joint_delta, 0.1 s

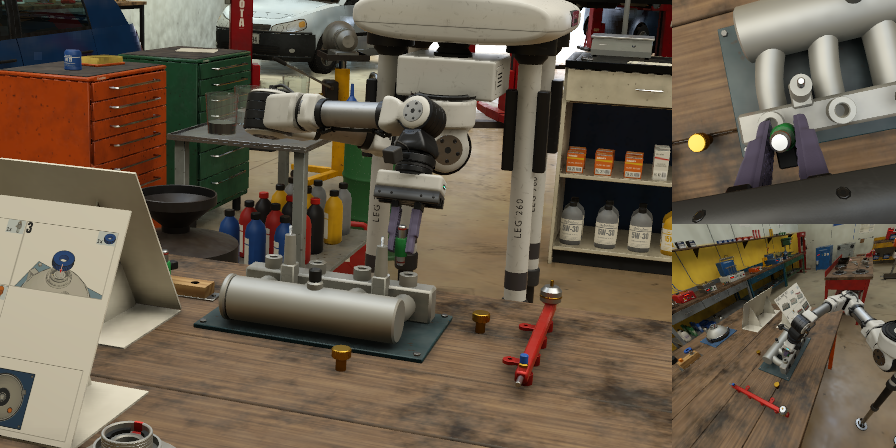R joints 62 99 -75 133 -98 87 73, 670 35 130, 43 -1 -90, 0 -100 0, 19. Torso joints 629. Base. Camera 2263 427 575, -92 -29 -24, -31 95 4

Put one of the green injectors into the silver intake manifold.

R470503488487490498516481 B500500500
